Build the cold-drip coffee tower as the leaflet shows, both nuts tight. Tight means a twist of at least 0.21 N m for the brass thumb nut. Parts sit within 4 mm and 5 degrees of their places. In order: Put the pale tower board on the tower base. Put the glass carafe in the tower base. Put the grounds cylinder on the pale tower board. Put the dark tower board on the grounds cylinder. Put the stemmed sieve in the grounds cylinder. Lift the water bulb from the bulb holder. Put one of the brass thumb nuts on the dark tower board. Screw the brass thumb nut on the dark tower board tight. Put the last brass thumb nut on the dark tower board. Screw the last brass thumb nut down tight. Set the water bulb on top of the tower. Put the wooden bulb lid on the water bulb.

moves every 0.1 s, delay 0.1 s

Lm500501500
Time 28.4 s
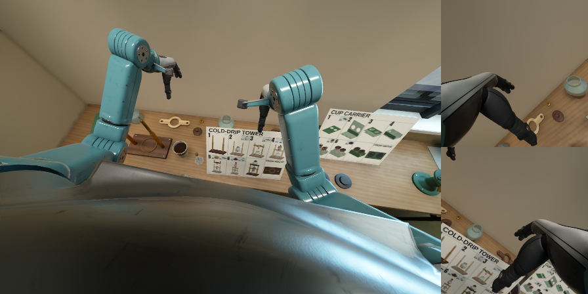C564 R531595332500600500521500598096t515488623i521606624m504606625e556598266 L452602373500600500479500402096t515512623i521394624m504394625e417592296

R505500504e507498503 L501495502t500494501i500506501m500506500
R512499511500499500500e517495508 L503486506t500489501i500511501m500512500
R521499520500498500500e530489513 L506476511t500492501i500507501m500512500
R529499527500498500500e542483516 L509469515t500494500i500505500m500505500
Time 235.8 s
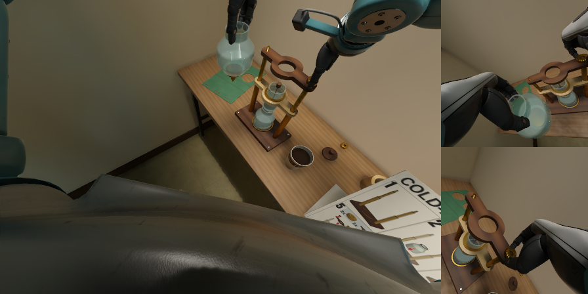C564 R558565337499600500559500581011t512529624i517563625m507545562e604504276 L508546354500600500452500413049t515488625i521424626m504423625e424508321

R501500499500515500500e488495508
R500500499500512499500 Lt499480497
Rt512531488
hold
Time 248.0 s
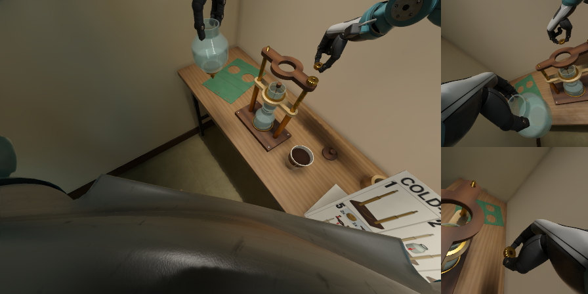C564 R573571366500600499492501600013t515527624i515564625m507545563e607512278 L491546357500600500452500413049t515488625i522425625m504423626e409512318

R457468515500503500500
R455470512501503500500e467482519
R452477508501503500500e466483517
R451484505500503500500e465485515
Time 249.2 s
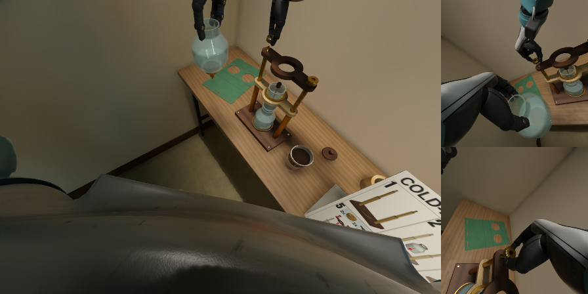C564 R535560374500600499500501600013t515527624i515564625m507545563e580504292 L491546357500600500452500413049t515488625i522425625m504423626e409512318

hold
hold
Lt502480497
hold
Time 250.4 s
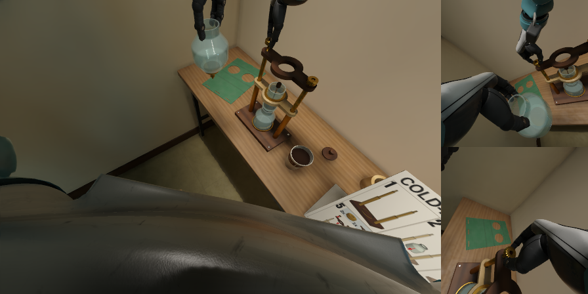C564 R535562374500600499500501600013t515527624i515564625m507545563e580505292 L491546357500600500452500413049t515488625i522425625m504423626e409512318

R500504500
R501504500
R500504499
R500504499
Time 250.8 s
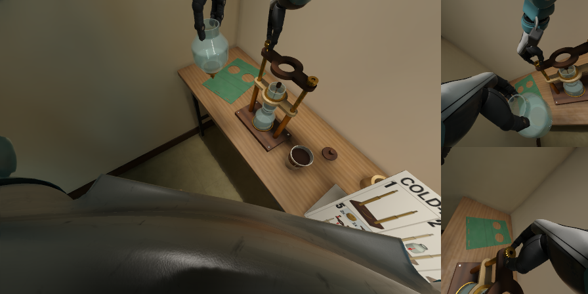C564 R535564374500600499500501600013t515527624i515564625m507545563e580506292 L491546357500600500452500413049t515488625i522425625m504423626e409512318

R500504500
R500504500
hold
hold
hold
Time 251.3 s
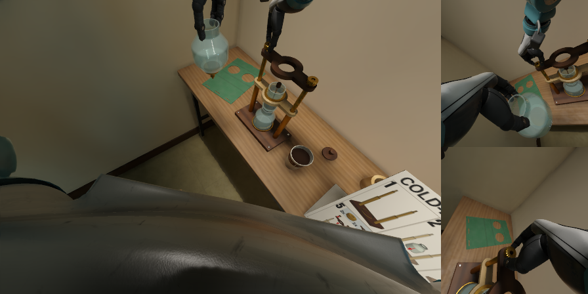C564 R535565374500600499500501600013t515527624i515564625m507545563e580506293 L491546357500600500452500413049t515488625i522425625m504423626e409512318

Rt500506499i501494499
Rt500501500i500500501
Rt500499500i500501500
Rt500498500i500501500
Rt500498500i500502499
Rt500497500i500502500
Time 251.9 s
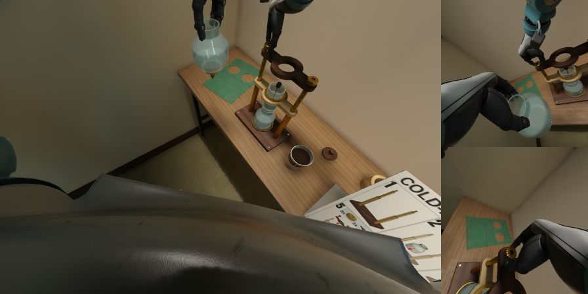C564 R535565374500600499500501600016t514525624i515567626m507545563e580506293 L491546357500600500452500413049t515488625i522425625m504423626e409512318

Rt500492500i500509500m500499504
Ri500509500m500499506
Rm500500507
Rt501498500m499500506
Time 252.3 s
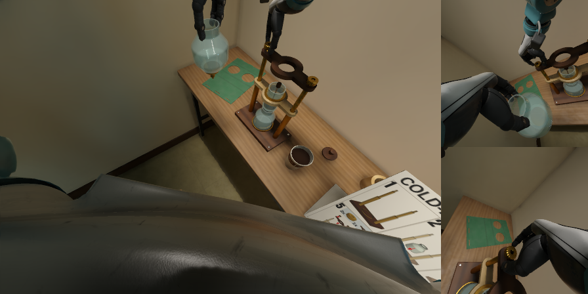C564 R535565374500600499500501600027t514518624i515575626m507544568e580506293 L491546357500600500452500413049t515488625i522425625m504423626e409512318

Rm499500505
Rm500500504
R503499490
R508499473501501500500
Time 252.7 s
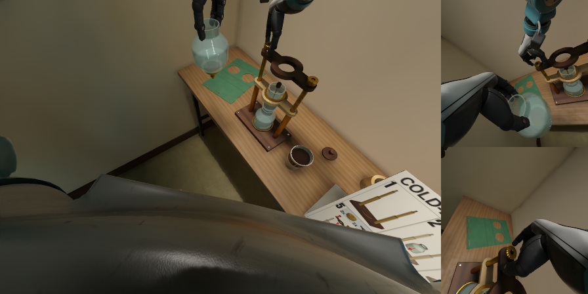C564 R535565372500600499500501600028t515517624i515576626m506544574e581506292 L491546357500600500452500413049t515488625i522425625m504423626e409512318

R511499466e525485482
R508500472e518488485
R501500481i502489500
R494499491i502491499
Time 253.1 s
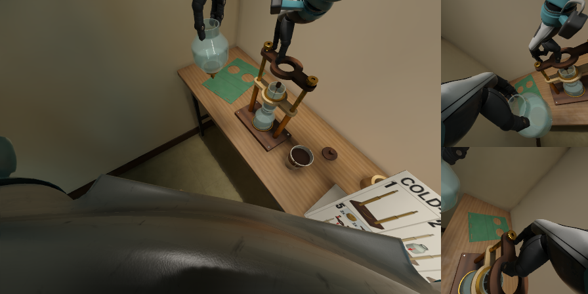C564 R538564361499600500501500600029t515517624i515577626m507544574e589501286 L491545357500600500452500413049t515488625i522425625m504423626e409512318

R492500500i501497499
R488500507i500501500 Li498512498m501508498
R486500513
R483501518i500507501
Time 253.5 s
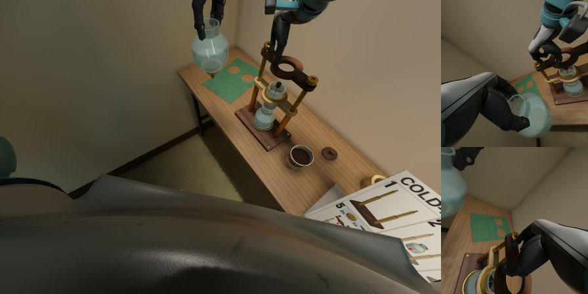C564 R534564363500600499502501600023t515517624i516566624m507544574e585501289 L491545357500600500452500413049t515488625i521424625m504423626e409512319

R485502521i500513502
R493503521i499518502
R502502515i498517502
R506500505i499505500
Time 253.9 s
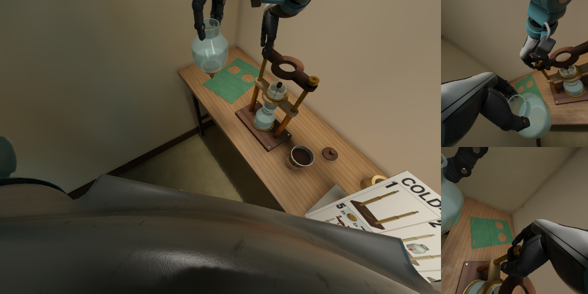C564 R531565370500600499501501600030t515517624i515580626m507544574e580504292 L491546357500600500452500413049t515488625i521424625m504423626e409512318

R508499497i500497500
R512500491i500495500e513494492
R515500486i500496500
R516500482i500493499
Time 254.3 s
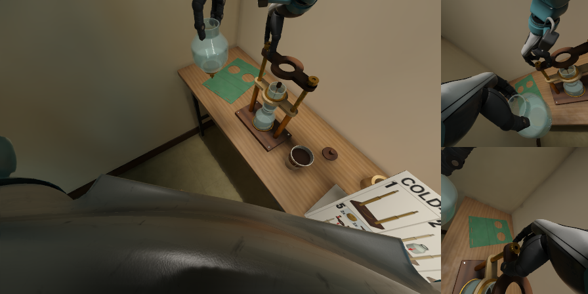C564 R535564367499600500501500600034t515517624i515587626m507544574e584503289 L491546357500600500452500413049t516488625i521424625m504423626e409511318

R513501479i500487499
R506500480i501481499
R497500487500499500500i502483499
R493500496i501494500
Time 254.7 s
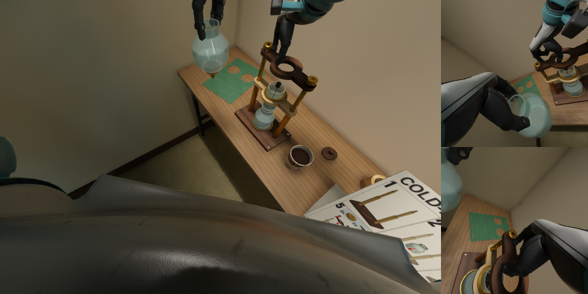C564 R538565361500600500501500600027t515517624i515572624m507544574e589501286 L491545357500600500452500413049t516488625i521424625m504423626e409512318

R489500505i500503501
R486500511i500505501 Lt500480497
R484500515i500507501
R485501520i500512501
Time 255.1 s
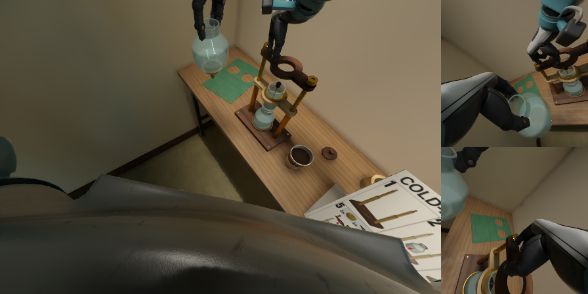C564 R533564364500600500501500600022t515517624i516564624m507544574e584502290 L491545357500600500452500413049t515488625i521424625m504423626e409512319

R491502521i499516502e482505510
R499502518i498518502
R504500509
R507499500i500499500
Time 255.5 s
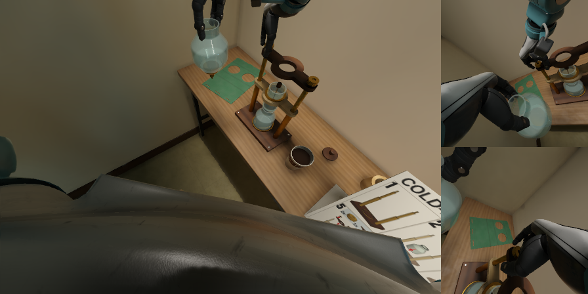C564 R531565370500600500501500600031t515517624i515582626m507544574e579504292 L491546357500600500452500413049t515488625i521424625m504423626e409512318

R511500493i500495499
R515500488i500495499
R516500484i500495500
R515501480i500490500
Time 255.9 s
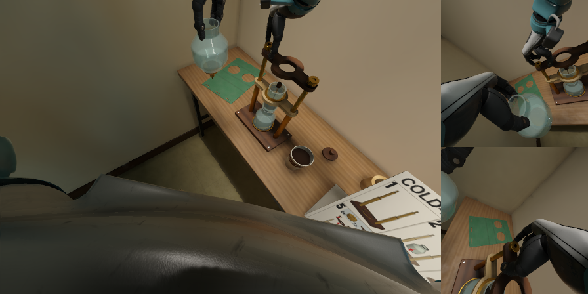C564 R536565367500600500501500600035t515517624i515589625m507544574e586503288 L491546357500600500452500413049t515488625i521424625m504423626e409511317

R509500479i501484500
R500500483i502481499
R496500491i502487499
Ri500500501
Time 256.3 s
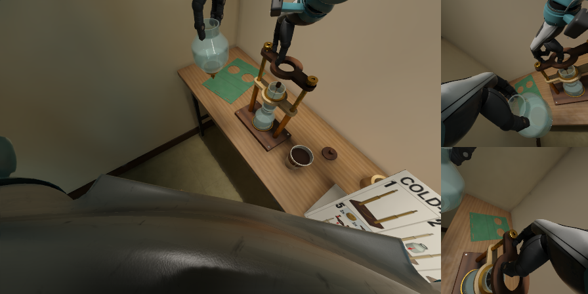C564 R538565361500600500501500600026t515517624i516571625m507544574e590501286 L491545357500600500452500413049t515488625i521424625m504423626e409512318

R501500499i500505501
hold
Ri500503500
hold
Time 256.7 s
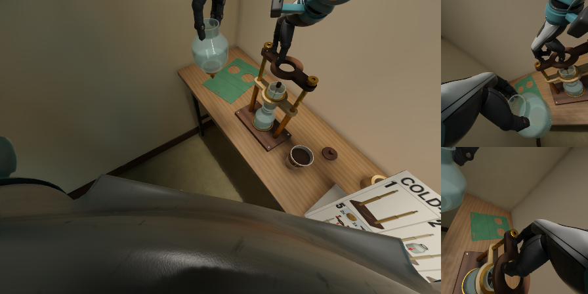C564 R538565360500600500501500600028t515517624i516575626m507544574e590501286 L491545357500600500452500413049t515488625i521424625m504423626e409512318

hold
R495500503e493498503
R489500507e487498506
R485500512
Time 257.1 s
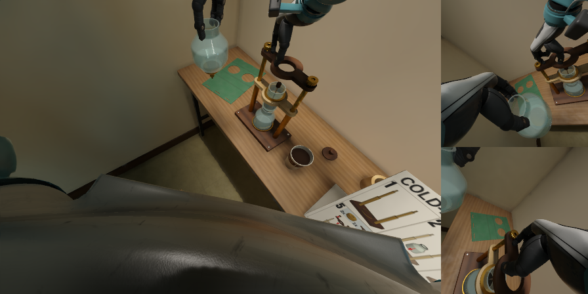C564 R536565362500600500501500600026t515517624i515572625m507544574e587501287 L491545357500600500452500413049t515488625i521424625m504423626e409512318

R482500516i500505500 Lt499480497
R484501520i500511501
R490502521i499516502
R500502517i499518502
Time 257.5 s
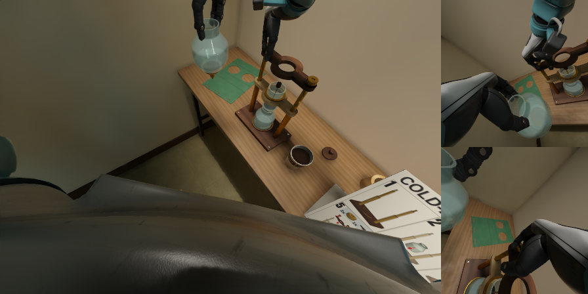C564 R530565368500600500501500600027t515517624i516573625m507544574e581503291 L491546357500600500452500413049t514488625i521424625m504423626e410512318

R505501509i499509500
R508499499i500499500
R511500493i500495500
R514500487
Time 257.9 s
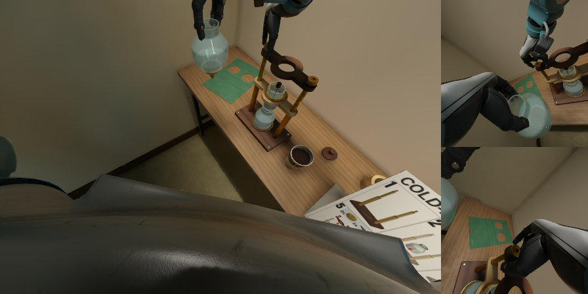C564 R533565369500600500501500600031t515517624i515581626m507544574e582504291 L491545357500600500452500413049t514488625i521424625m504423626e409512318

R516500483i500495499
R515501480i499489499e516491488
R509501479i500482499 Lt502480497
R499500484i502482499
